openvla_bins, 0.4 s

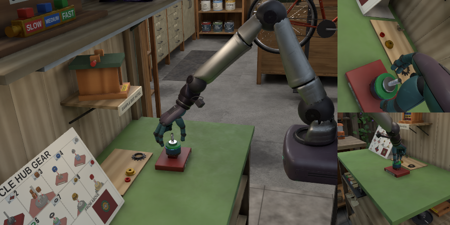R 12 106 1441, 6 91 40, -95 18 -25, 68, tips 15 5 124, 24 88 125, 6 88 125, -10 41 64, -22 39 59. Base. Camera 770, -7 -91 -40

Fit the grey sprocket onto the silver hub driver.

126 96 113 128 128 128 183 128 128 128 128 128 128 128 128 128 128 127 129 128 128 128 128 128 128
